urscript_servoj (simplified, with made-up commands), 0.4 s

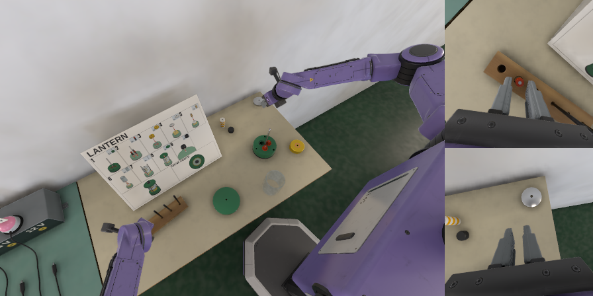R joints 79 58 80 101 37 70 47, 578 -293 111, 43 -8 -90, -19 -98 0, 19. L joints 89 72 59 101 47 56 51, 509 419 53, 32 13 -94, 37 -93 0, 27. Torso joints 827. Base. Camera 249 238 814, 37 -30 -88, -67 -74 -3
right: servoj([1.3859, 1.0202, 1.3945, 1.7632, 0.6420, 1.2204, 0.8145])
right: rq_move(205)
left: servoj([1.5616, 1.2583, 1.0232, 1.7646, 0.8126, 0.9832, 0.8865])
left: rq_move(183)
set_torso([0.827])
set_base([0.000, 0.000, 0.0000])

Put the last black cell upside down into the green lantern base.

left: servoj([1.5612, 1.2558, 1.0229, 1.7632, 0.8132, 0.9837, 0.8874])
left: rq_move(255)
set_base([0.000, 0.000, -0.0004])
